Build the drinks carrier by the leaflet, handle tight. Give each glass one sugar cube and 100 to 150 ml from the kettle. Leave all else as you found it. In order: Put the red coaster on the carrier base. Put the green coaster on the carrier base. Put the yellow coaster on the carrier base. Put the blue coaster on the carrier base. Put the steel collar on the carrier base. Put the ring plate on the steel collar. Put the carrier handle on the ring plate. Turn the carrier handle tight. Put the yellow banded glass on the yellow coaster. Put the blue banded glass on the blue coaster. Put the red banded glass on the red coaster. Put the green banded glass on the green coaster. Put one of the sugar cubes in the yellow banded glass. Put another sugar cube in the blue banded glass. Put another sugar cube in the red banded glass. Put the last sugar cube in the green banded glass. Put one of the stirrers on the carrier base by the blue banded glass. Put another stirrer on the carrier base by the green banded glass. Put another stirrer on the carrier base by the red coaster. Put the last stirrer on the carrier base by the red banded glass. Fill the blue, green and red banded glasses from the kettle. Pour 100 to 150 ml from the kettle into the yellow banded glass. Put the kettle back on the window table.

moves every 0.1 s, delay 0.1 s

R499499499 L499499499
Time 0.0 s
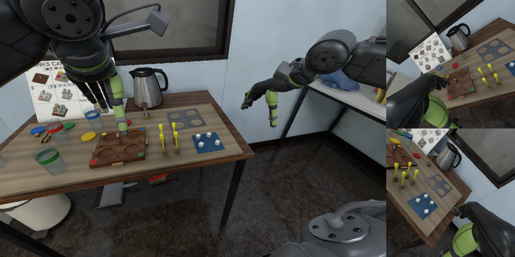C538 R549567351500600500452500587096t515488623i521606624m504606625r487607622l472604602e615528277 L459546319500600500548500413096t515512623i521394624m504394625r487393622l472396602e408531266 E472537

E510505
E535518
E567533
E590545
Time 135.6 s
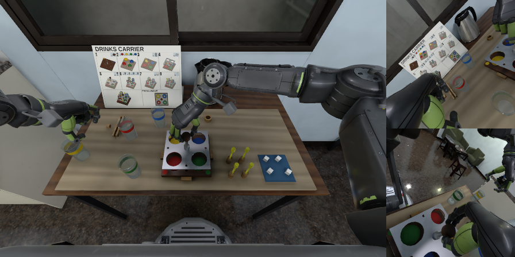C552 R493610325501600500407501463024t516528624i523567625m506567625r490542556l478542551e582549308 L420594319500600500476500403027t516482607i516424608m506457574r490460566l478461559e366551236 E500552

R502498500501532501500
R502498500500525501500t500511498i499492498m500491497e495465494
R502498500500523500500
R502498500501522500500
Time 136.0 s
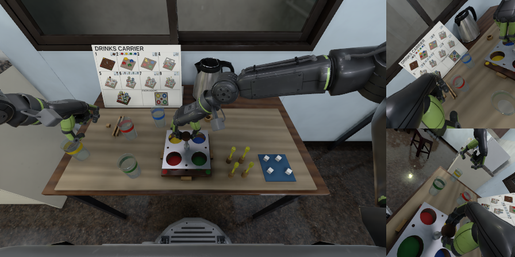C552 R492609325500600500401500511024t517527624i523567625m506567625r490543556l478542551e584533305 L420594319500600500476500403027t516482607i516424608m506457574r490460566l478461559e366551236 E500552

R502498500501521500500e486473495
R502499499500522500500e498496499
R502499500500524501500e507515503
R502499500500525501500e509526506
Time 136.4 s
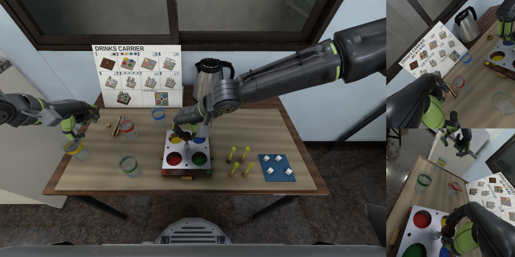C552 R493609325501600500410501543024t517527624i523566625m506566625r490543556l478542551e580522303 L420594319500600500476500403027t516482607i516424608m506457574r490460566l478461559e366551236 E500552

R502499500501525500500e506529508
R502499500501533499500
R502499500500544500500
R502499500500551500500t498511497i499493498
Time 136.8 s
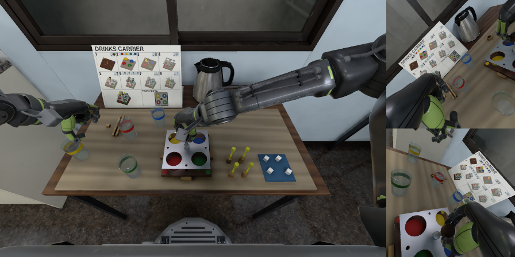C552 R492609325500600500435500576024t518527624i524566625m506566625r490543556l478542551e581533306 L420594319500600500476500403027t516482607i516424608m506457574r490460566l478461559e366551236 E500552

R502499499500553500500e454504512
R502499499500554499500
R502499499500553499500e450504506
R502499499500553499500e452500502
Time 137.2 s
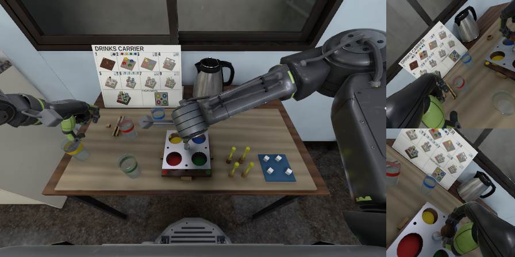C552 R493609325500600500508500600024t517526624i524566625m506565625r490543556l478542551e564536311 L420594319500600500476500403027t516482607i516424608m506457574r490460566l478461559e366551236 E500552

R502498499501552499500i499495499m500494498
R502499498501537499500t500505499i500498499m500497499e476516502
R503500498500515500500t501500500i500501500m500501500
Rt500497500i500503500m500502500
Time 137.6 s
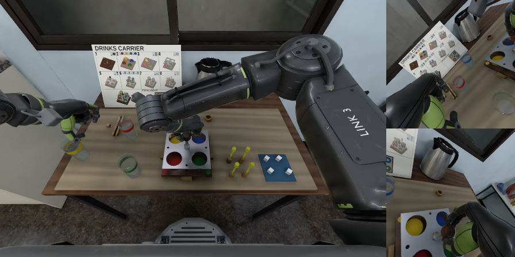C552 R493609325500600500571499571025t516526624i524566625m507566625r490543556l478542551e548540312 L420594319500600500476500403027t516482607i516424608m506457574r490460566l478461559e366551236 E500552

R502500499500499500500t500496500i500505500m500505500
R501500499500483500500t499497500
R500500500500462500500i500502500
R501499500501451500500i500501500m500502500r500499502l500499503e534486498
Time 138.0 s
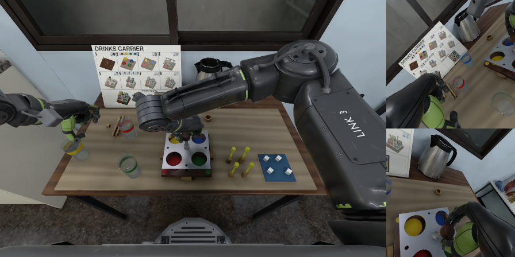C552 R493609325500600500565500576034t516522625i524570625m507570625r490543556l478542551e549540312 L420594318500600500476500403027t516482607i516424608m506457574r490460566l478461559e366551236 E500552

R501499500501448500500t499500500r500498506
R501499499500447500500i500501501r500499504l501497504e544490493
R501498499500447501500r500497504l501499504
R501498499500447501500i500501500r500498504l500500503e547497488
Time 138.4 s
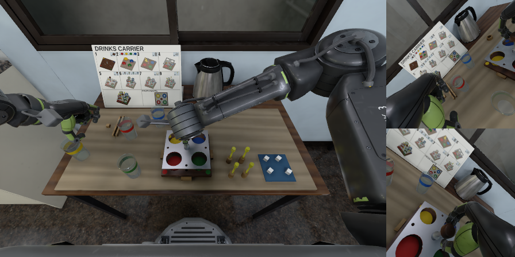C552 R493609325501600500494500600036t516521625i524571625m507572625r490541560l478540555e566535310 L420594319500600500476500403027t516482607i516424608m506457574r490460566l478461559e366551236 E500552

R501499499500448501500l500500504
R501498499500455501500l500500502
R501498500500465501500r500500502e513485491
R500498500500470501500r500501501l500500501
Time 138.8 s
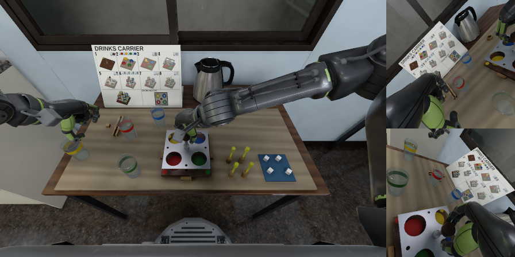C552 R493609325501600500427501569036t515521625i524572625m507572625r490539564l478539559e582534306 L420593319500600500476500403027t516482607i516424608m506457574r490460566l478461559e365551236 E500552

R500498499500472501500r500501501e498485496
R501498500500474501500
R501498501500476501500e507520503
R501499500500476501500e514540505
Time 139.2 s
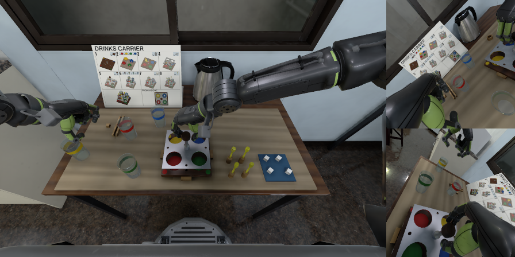C552 R493609325500600500405500532036t515521625i524572625m507572625r490540566l478539560e583528304 L420593319500600500476500403027t516482607i516424608m506457574r490460566l478461559e366551236 E500552

R502500499500475500500e510545505
R502500499500470500500e503546505
R501500498500462500500
R501499499501456500500
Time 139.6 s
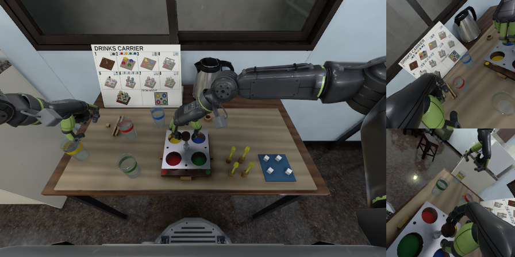C552 R493609325500600500400500494036t515521625i524572625m507572625r490540566l478539560e586546306 L420593318500600500476500403027t516482607i516424608m506457574r490460566l478461559e365551236 E500552

R500499499501451500500
R500500499500448500500e456512513
R501500499500447500500
R501499499501447500500e448500509
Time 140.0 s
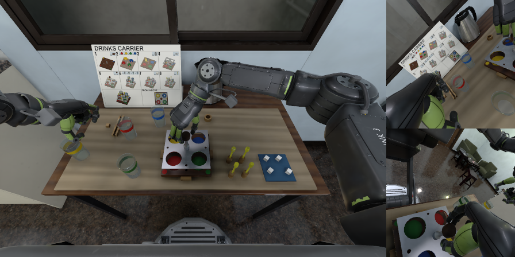C552 R493609325500600500429499429036t515521625i524572625m507572625r490540566l478539560e573556311 L420593318500600500476500403027t516482607i516424608m506457574r490460566l478461559e365551236 E500552

R501500498501447500500
R501499499501447499500e449494502
R501499499501448499500
R501499500502447499500t500509500i500492500m500491500e459492497
